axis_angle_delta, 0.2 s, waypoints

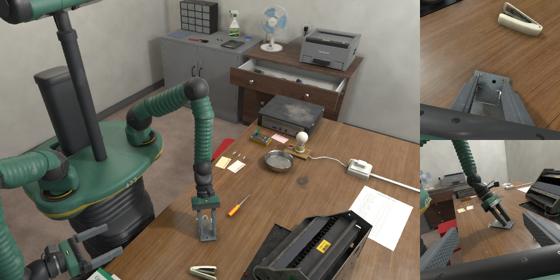R 343 -201 956, 24 96 -12, 97 -24 7, 110. L 487 123 776, 40 -39 -83, -70 -72 0, 41. Base. Camera 975 -482 1785, -50 64 -58, 79 61 -1

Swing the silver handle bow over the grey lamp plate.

right position: 0.0 -0.1 0.0
left position: 0.2 -0.3 0.0; rotation: 0.70 0.71 0.00 10.7; gripper: 3.8
base: 0.0 0.0 0.0
